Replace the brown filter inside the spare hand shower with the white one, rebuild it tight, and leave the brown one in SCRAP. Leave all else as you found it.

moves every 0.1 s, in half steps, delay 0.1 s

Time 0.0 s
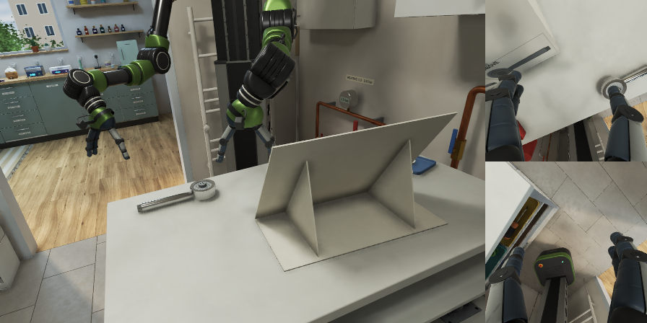C525 R384593480496599490407500537126t500425646i512574647m488574647e412532568 L500580423498600495404500526126t500575645i512426647m488426647e530508505

R500498502 L501498504
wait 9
B502497504
B508490515
B516480531
B523471545
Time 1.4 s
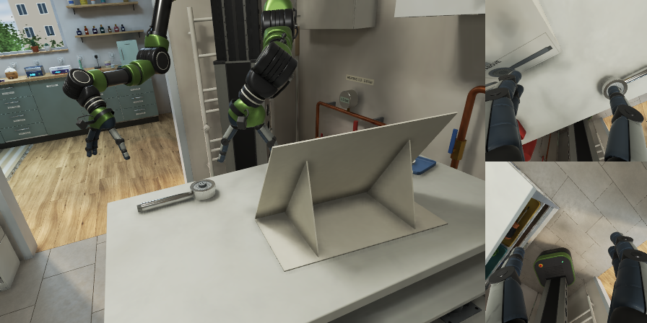C525 R385592476496599489406500534126t500425646i512574647m488574647e410531562 L503580422498600495403499523126t500575645i512426647m488426647e530508505

B530464556
B535458565
B538455571
B538455572
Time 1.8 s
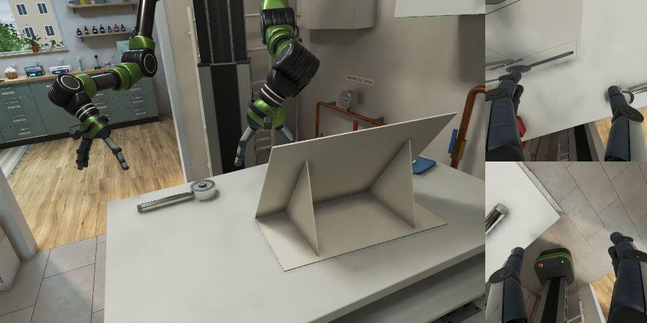C525 R390593453498599489402500520126t500425646i512574647m488574647e402531544 L514580418499600495400500509126t500575645i512426647m488426647e529507504

B537456570
B534459565
B530465556
B523472544
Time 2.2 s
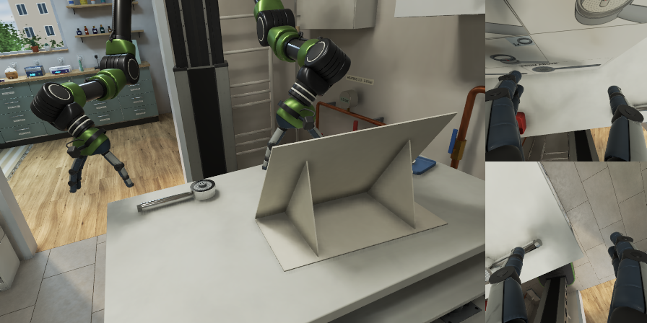C525 R402593424500599489400500499126t500425646i512574647m488574647e396531516 L531580415500600495401500488126t500575645i512426647m488426647e528508503

B515481531
B507491516
hold
hold
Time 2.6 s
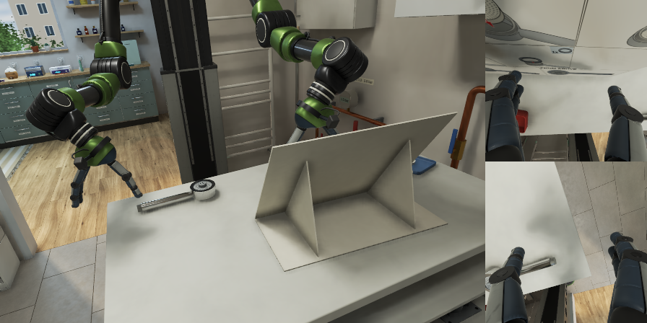C525 R411593411501599490401500489126t500425646i512574647m488574647e395532503 L540581414501600495402500478126t500575645i512426647m488426647e528509503

hold
hold
hold
hold
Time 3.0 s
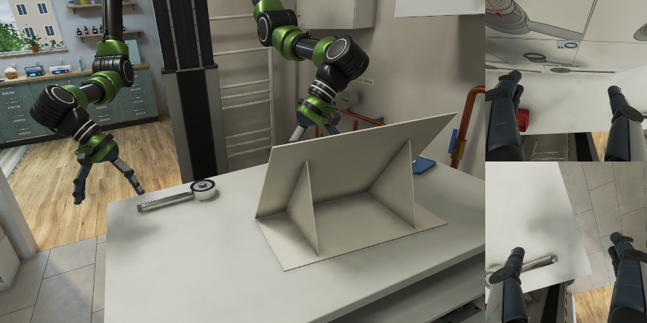C525 R411592412501599489401500489126t500425646i512574647m488574647e395532503 L541580416501600495402500478126t500575645i512426647m488426647e528508502

hold
hold
hold
hold
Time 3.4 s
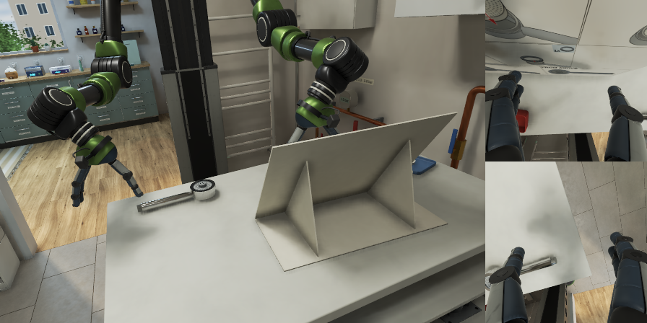C525 R411593411501599489401500489126t500425646i512574647m488574647e395532502 L540580415501600495402500478126t500575645i512426647m488426647e528508502

hold
hold
R503500505502508499500t500501500i500499500m500499500 L485500508499514498500t500498500i500502500m500502500
R506500510507516496500t500510500i500490500m500490500 L470504517498530493500t500490500i500510500m500510500
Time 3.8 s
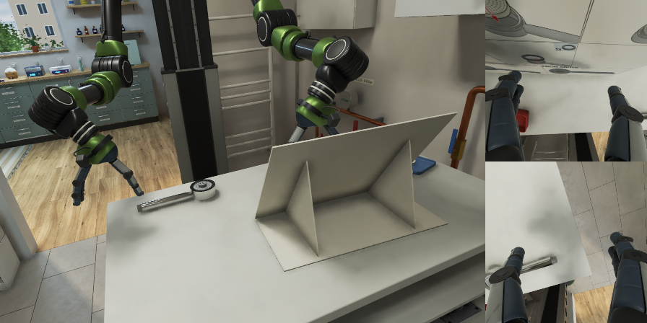C525 R411593412501599489401500489126t500425646i512574647m488574647e395532502 L540580415501600495402500478126t500575645i512426647m488426647e528508502

R509500519512528493500t500512500i500488500m500488500 L449508527495552488500t500488500i500512500m500512500
R512500522515536490500t500511499i500489499m500489499 L432512535494568484500t500489500i500511500m500511500
R515500527518542488500t500510499i500490499m500490499 L421514536493580481500t500490500i500510500m500510500
R515502527518544488500t500511500i500489500m500489500 L417516537493584479500t500495501i500504501m500504501
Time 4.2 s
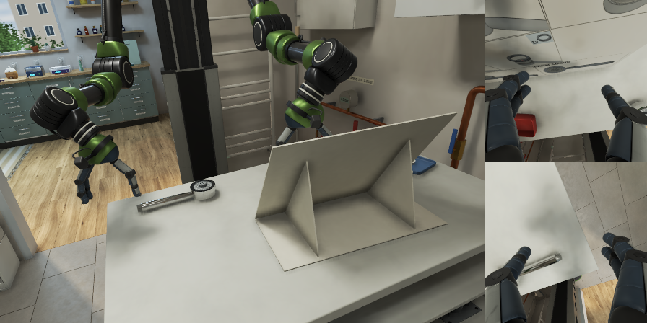C525 R412593414503600494400503502107t500437646i512561647m488561647e395532504 L534582418505600492400505501107t500563646i512438647m488438647e524512505

R517504528518546486500t500512500i500488500m500488500 L415516534493586479500t500499500i500502500m500502500
R517502528518546486500t500512500i500488500m500488500 L416518532493586479500t500497500i500502500m500502500
R517502528520546487500t500512500i500488500m500488500 L416520532493586479500t500488500i500509500m500509500
R517502528520546487500t500512500i500488500m500488500 L416520532496586478500t500500499i500499500m500499500
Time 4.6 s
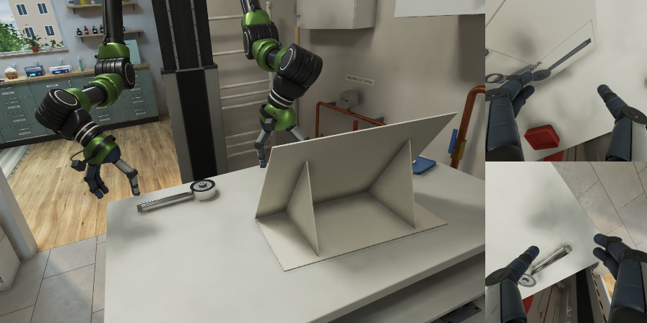C525 R415594418510599503404509527080t500451645i512548647m488548647e395534508 L521584423511598484413517546097t500558646i512443647m488443647e515518509

R517502528520546489500t500512500i500488500m500488500 L414520532496586478500t500492500i500507500m500507500
R517502528520546489500t500502500i500498500m500498500 L414520532496588478500t500504499i500498499m500498499
R517502530520546489500t500510498i500492499m500492499 L412522531495588480500
R517502528518546486500t500502500i500499500m500499500 L413520529493586479500
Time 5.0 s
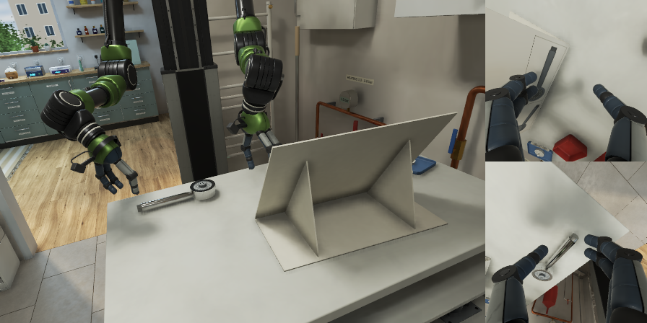C525 R418594422518598511415510552055t500463646i512535647m488535647e396536512 L507588427513596475447528580085t500551646i512449647m488449647e506523514

R517504530518546486500t500509498i500493499m500493499 L414520532493586479500
R517502528518546486500t500500501i500498501m500498501 L417518535493586479500
R517502530520546489500t500506500i500495500m500495500 L420514540497588481500
R517502528520546489500t500498501i500500501m500500501 L424510541499588481500
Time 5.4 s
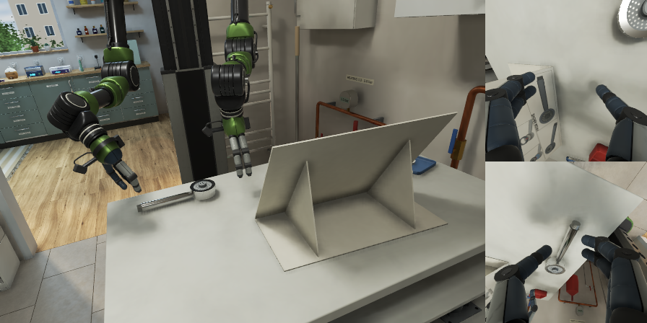C525 R421595426529595515432509573044t500470644i512531646m488531646e396538517 L493591432509594466493535594092t500555645i512446646m488446646e499527520

R517504530520546489500i500501500m500501500 L426506539504588485500
R517502528518544488500 L430504534508588486500
R514502525515538490500 L433502531515586485500
R512500518510528493500 L438500528521586485500
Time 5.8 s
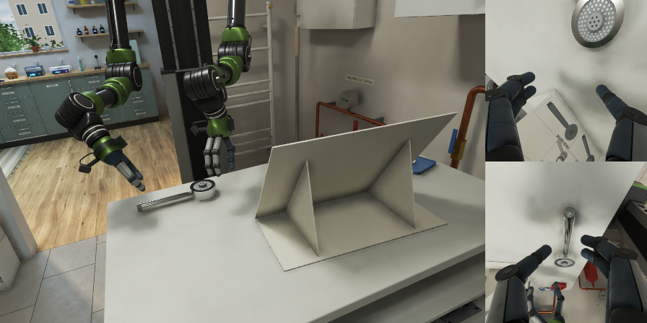C525 R423595431539591517453503588045t500469645i512531647m488531647e396539523 L481593437501594465541532585093t500556645i512446646m488446646e494530526

R507500512507518496500 L442498527525584484500
L446496530530582483500
L451494532534580483500
L455490533536578483500
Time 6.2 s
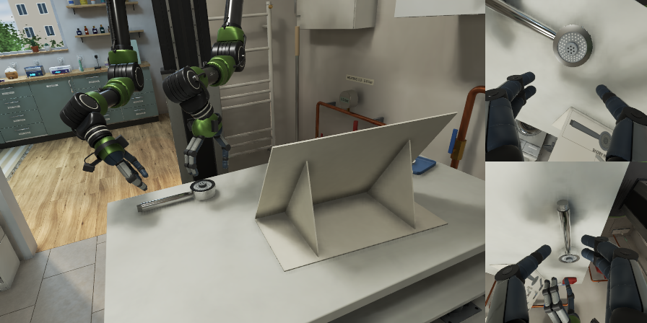C525 R425596433544588516465500594046t500468645i512531647m488531647e396540527 L471593442495597478579518559093t500556645i512446646m488446646e488529525

L467490530531564486500
L476490525524548488500
L487494517515528492500
L495496509507514496500
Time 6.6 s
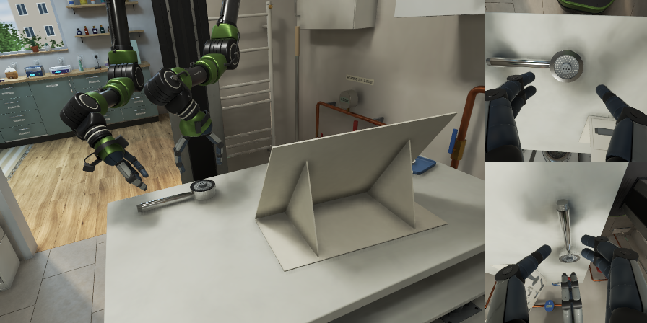C525 R425596433544588517465500594046t500468645i512531647m488531647e396540527 L465592447499600497596502528093t500556645i512446646m488446646e483526523

hold
hold
hold
hold
hold
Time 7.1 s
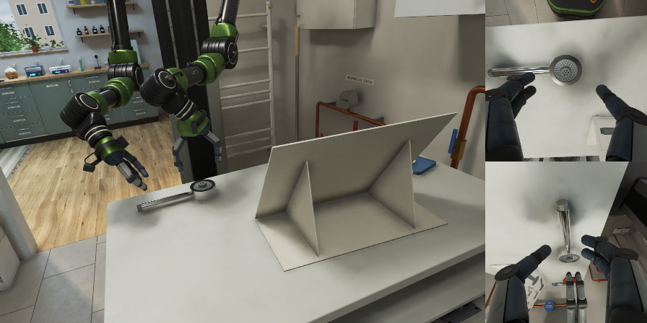C525 R425596433544588517465500594046t500468645i512531647m488531647e396540527 L464592448500600500598500522093t500556645i512446646m488446646e482526522

L501498504
R503498505 L503496505
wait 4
R501502502 L501504502
R501514502e501516496 L501516502e501516498
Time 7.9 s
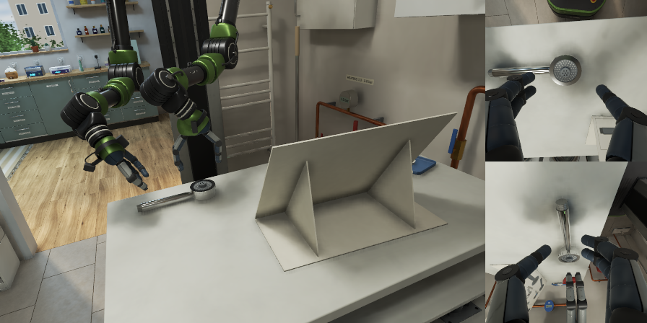C525 R425596433544588516465500594046t500468645i512531647m488531647e396540527 L464591448500600500598500522093t500556645i512446646m488446646e482526523

R501528502e501532496 L501530502e501530498
R501536502e501542498 L501536502e500542500
R501530502e501534498 L501530502e501534498
hold
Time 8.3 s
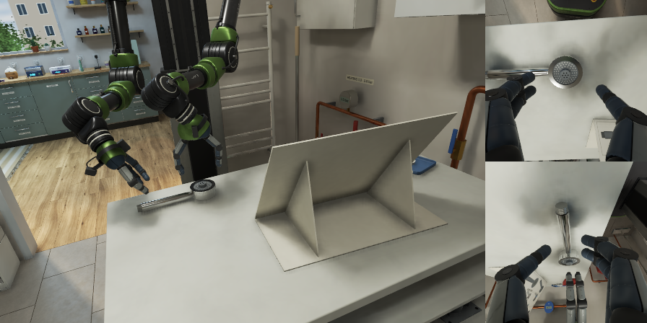C525 R425599433544588517465500594046t500468645i512531647m488531647e396544527 L464595448500600500598500522093t500556645i512446646m488446646e482530523

hold
hold
hold
hold
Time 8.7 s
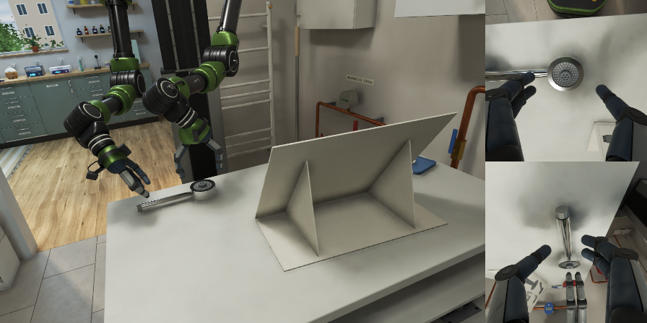C525 R425602433544588516465500594046t500468645i512531647m488531647e396546527 L464598448500600500598500522093t500556645i512446646m488446646e482532523

hold
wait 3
R512520503500498500500i500499500m500499500
R521540506t500505499i500496499m500496499
R531558509t500503500i500497500m500497500
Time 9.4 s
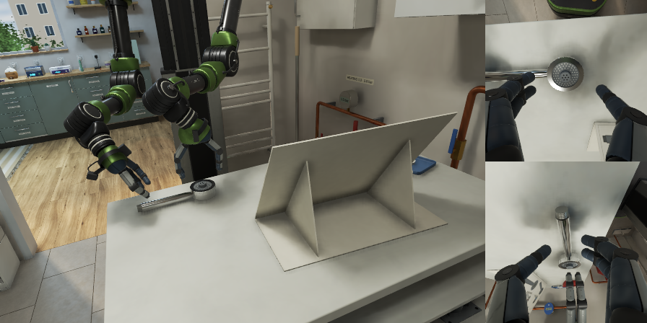C525 R425602433544588517465500594046t500468645i512531647m488531647e396546527 L464598448500600500598500522093t500556645i512446646m488446646e482532523

R532562511498498499500t500505499i500496499m500496499
R526552510t500511497i500491498m500491498
R518536509t500502500i500499500m500499500
Rt500497501
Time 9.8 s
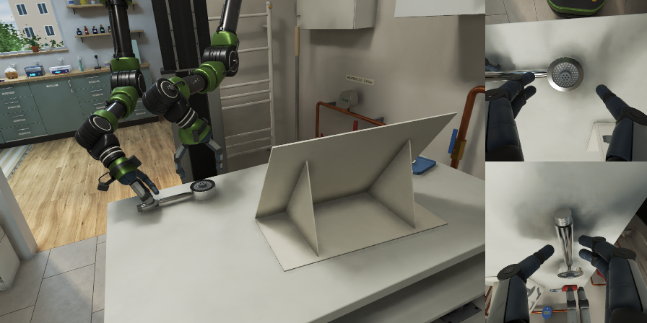C525 R430612434544588517464500593033t500475644i512525645m488525645e397546526 L464598448500600500598500522093t500556645i512446646m488446646e482532523

Rt500494502
Ri500502501m500502501
Rt500503501i500497501m500497501
Rt500511500i500489500m500489500
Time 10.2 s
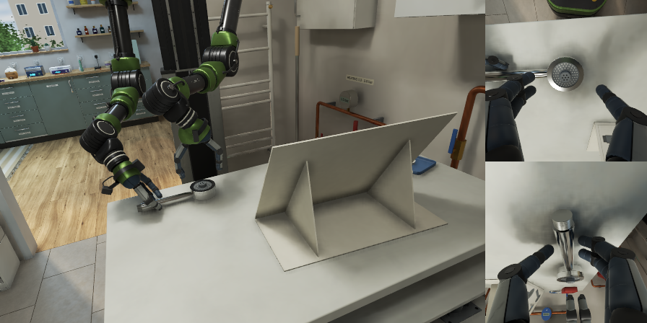C525 R431614435544588517464500593037t500472645i512526646m488526646e397546527 L464598448500600500598500522093t500556645i512446646m488446646e482532523

Rt500512500i500488500m500488500
Rt500503499i500498499m500498499
Rt500508497i500494498m500494498
Rt500515493i500488495m500489495
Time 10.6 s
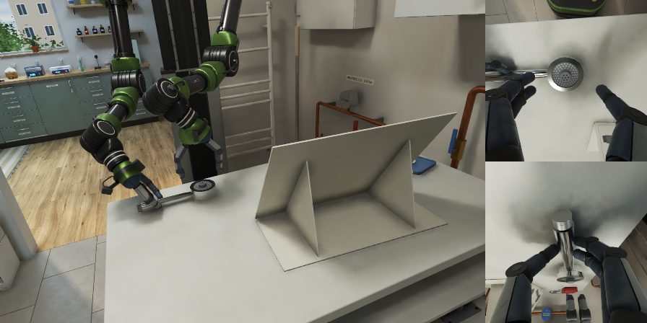C525 R431614435544588517464500593020t500481646i512519647m488517647e397546527 L464598448500600500598500522093t500556645i512446646m488446646e482532523

Rm500489496
Rt500513495i500487496m500491497
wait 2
L499520502500508500500t500499500i500501500m500501500
R502498501 L498540499499514502500
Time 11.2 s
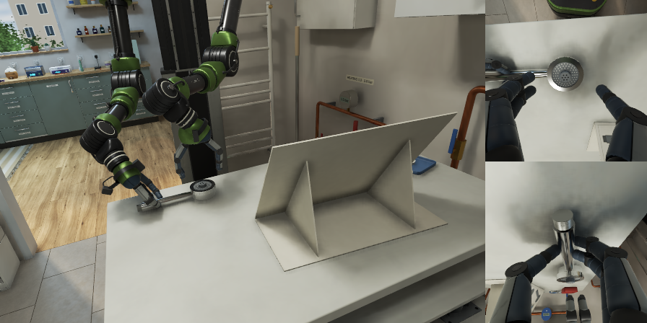C525 R431614435544588517464500593016t500483644i512518646m488515645e397546527 L464598448500600500598500521092t500555645i512446646m488446646e482532523

L498554499499514502500
L500556500498510501500
R501498502 L501546502498506499500
L501534502498506499500
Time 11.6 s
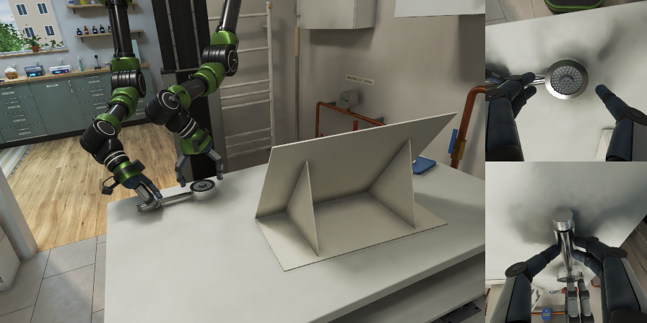C525 R431614435544588517464500593016t500483644i512518646m488515645e397546526 L464607447500600500599500514091t500555645i512446646m488446646e482531522

L501520502500522500500
L501510502500546500500
L501504504500580500500
L501500504500608500500
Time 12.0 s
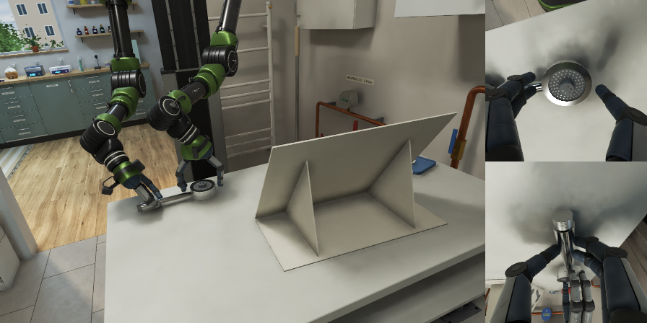C525 R431614435544588517464500593016t500483644i512518646m488515645e397546526 L464610447500600500600500500091t500555645i512446646m488446646e482532523

L503498505498626499500
L503496503498634499500
L503496503498638499500
L503498503498638499500
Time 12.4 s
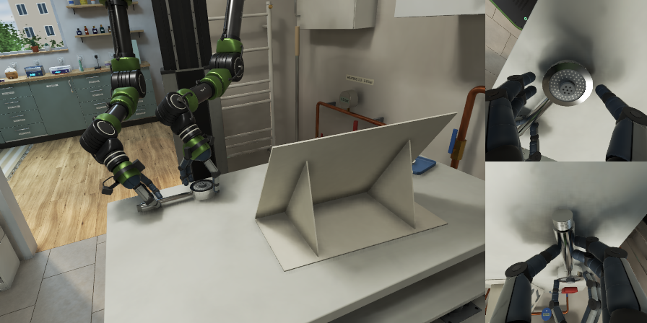C525 R431614435544588517464500593016t500483644i512518646m488515645e397546526 L463610448500600501577501437091t500555645i512446646m488446646e486539534

L504498501496638501500
L504498501496634501500
L502496499496612501500
L502498499496584501500t500496500i500504500m500504500
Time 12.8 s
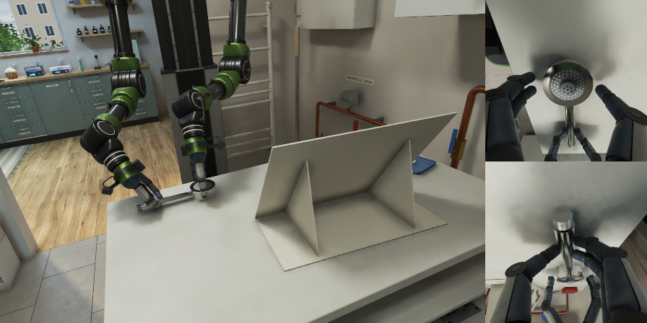C525 R431614435544588517464500593016t500483644i512518646m488515645e397546526 L464610448500600502512502401091t500555645i512446646m488446646e493544544

L502502499498552501500t500495501
L502506501t500497500
L501506502
hold
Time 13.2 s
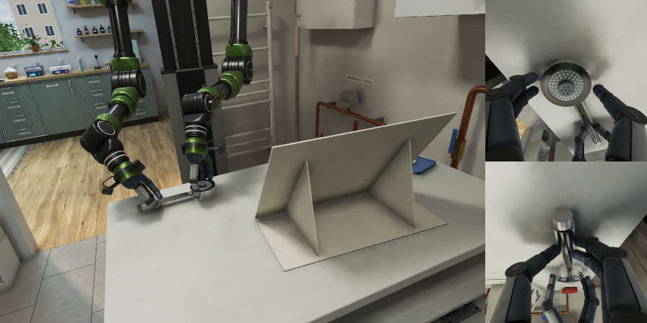C525 R431614435544588517464500593016t500483644i512518646m488515645e397546526 L464610447500600500483500401084t500551646i512450646m488450646e495544546

Rt500512496i500487495m500491497
Lt500495500i500505500m500505500
Lt500490494i500509495m500509495
Lt500493500i500505500m500505500
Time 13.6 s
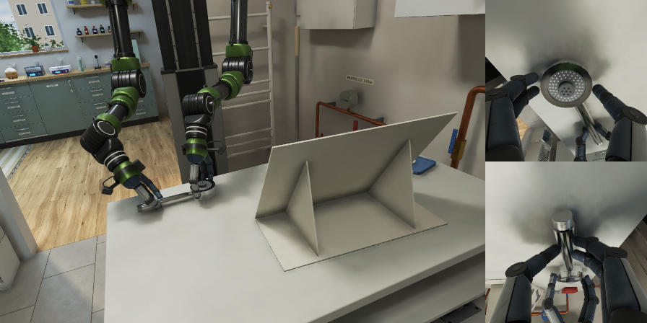C525 R431614435544588517464500593016t500483644i512518646m488515645e397546526 L464611448500600500482500402074t500546644i512455645m488455645e496544546

Lt500498500i500505497m500505497
Lt500494500i500506500m500505500
Lt500487498i500511499m500510499
Lt500480496i500514499m500513499
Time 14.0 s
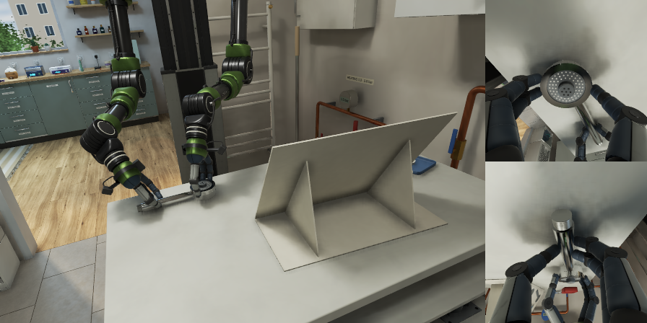C525 R431614435544588517464500593016t500483644i512518646m488515645e397546526 L464611448500600500482500402069t500544644i512457644m488458644e496544546

hold
Lt500483497m500513499
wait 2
L501498502498490499500
L501498502498480499500t500485498
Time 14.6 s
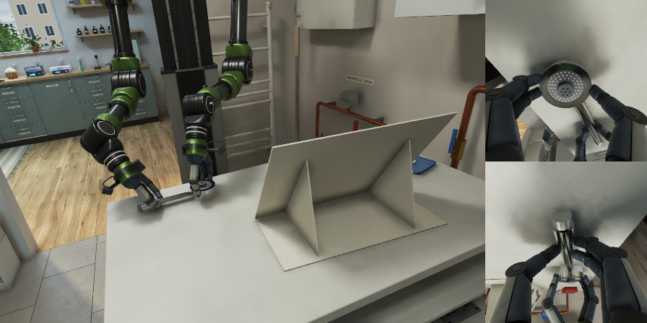C525 R431614435544588517464500593016t500483644i512518646m488515645e397546526 L464611448500600500482500402068t500542643i512457644m488458644e496544546

L499498502500464500500m500513499
Rt500513495m500490497 L500498500500446500500
Rt500516494i500486495m500489496 L500498500500422500500
Rt500518492i500484494m500487495 L500498500498400499500
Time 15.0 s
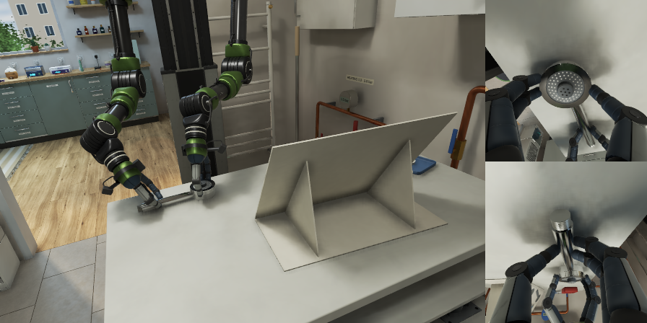C525 R431614435544588517464501593016t500483645i512517646m488515645e397546526 L464611448500600501498501400068t500542643i512457644m488457644e495544546

Rt500519492 L502496501498386499500
Rt500516493i500485494m500489495 L500496500498380499500
Rt500512496i500488496m500492497 L500496500498378499500
L500496500499380498500
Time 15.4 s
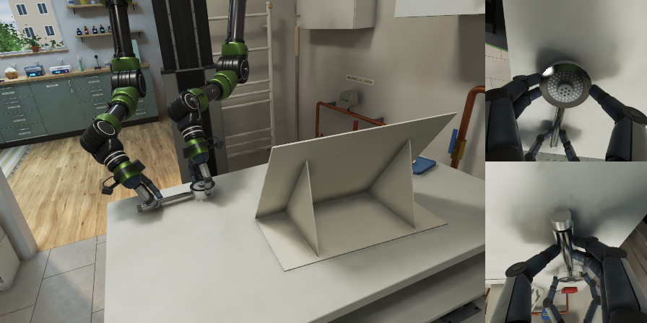C525 R431614435544588517464500593016t500483644i512517646m488514645e397546526 L464611448499600501553501415068t500542643i512457644m488458644e491542540

L502496501499392498500
L502496501501410498500t500488498i500510499m500509499
L501498502501436498500t500496500i500504500m500503500
L499498502501460498500t500501501i500499501m500499501
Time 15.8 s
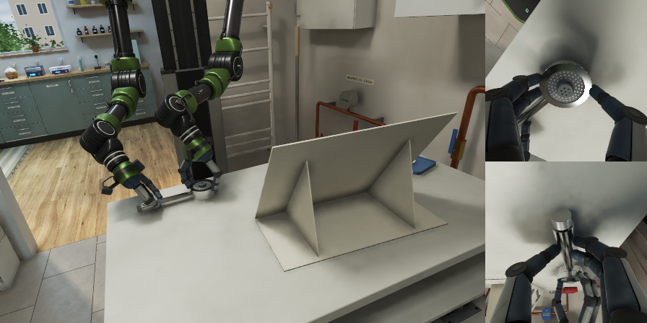C525 R431614435544588517464500593016t500483645i512517646m488514645e397546526 L464611447499600499592500460068t500543643i512457644m488458644e485537531

Lt500502503i500498503m500498503
L501498504t500502502i500497502m500497502
L501498504t500503501i500496501m500496501
Lt500509500i500492500m500492500
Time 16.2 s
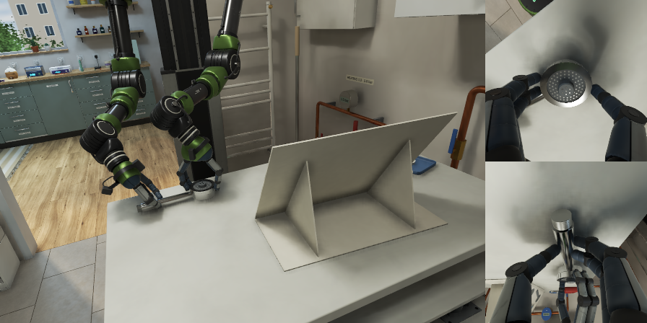C525 R431614435544588517464500593016t500483645i512517646m488514645e397546527 L464611447500600499597499477074t500546645i512454646m488455646e483535528

Lt500508500
Li500496500
hold
L501498502499502502500
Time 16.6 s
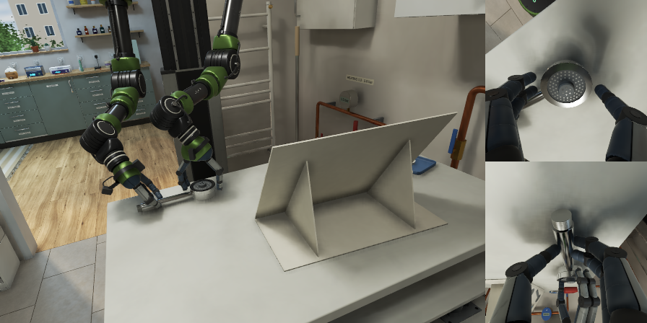C525 R431614435544588517464500593016t500483645i512518646m488514645e397546527 L464611448500600500597499477089t500554645i512447646m488448646e483535528

L501494502501514502500
L503492503501532502500
L503492503502564501500
L503496503500592500500
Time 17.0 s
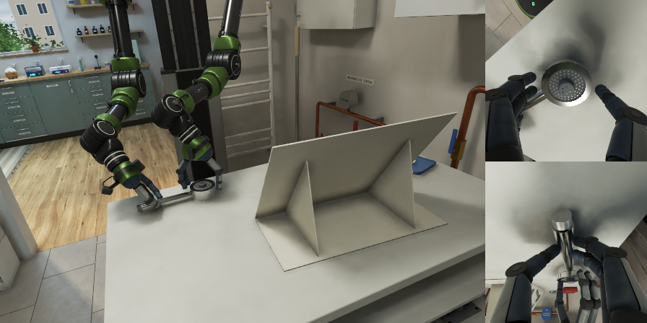C525 R431614435544588517464500593016t500483645i512518646m488515645e397546527 L464610448499600501593501462089t500554645i512447646m488447646e485537530

L501496502498612499500
L501498502498620501500
L503498503498622501500
L504498501498622501500
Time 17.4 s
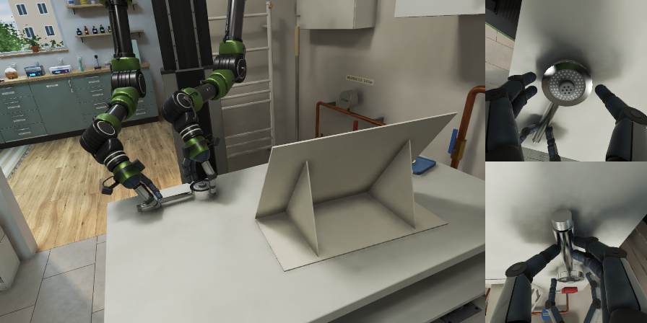C525 R431614435544588517464500593016t500483645i512518646m488514645e397546526 L463610448499600502559502419089t500554645i512447646m488447646e489541538

L504496501496612501500
L502496499496598501500t500495500i500505500m500505500
L502498501496574501500t500488496i500512496m500512496
L502498499496550501500t500496500i500503500m500503500
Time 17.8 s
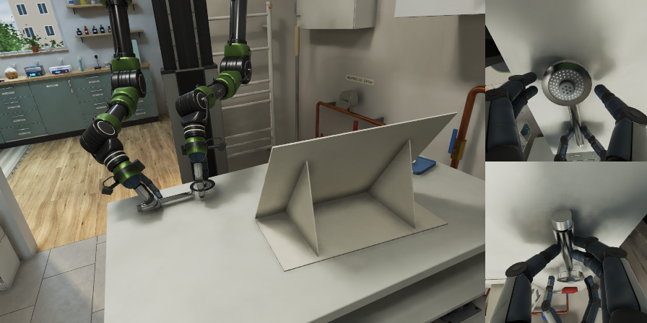C525 R431614435544588517464500593016t500483645i512518646m488515645e397546526 L464610448500600501498501400079t500549644i512453646m488453646e495544545

L502500501498528501500t500497501i500503501m500503501
Lt500496500i500503500m500503500
Lt500491499i500508499m500508499
Lt500496497i500504497m500504497
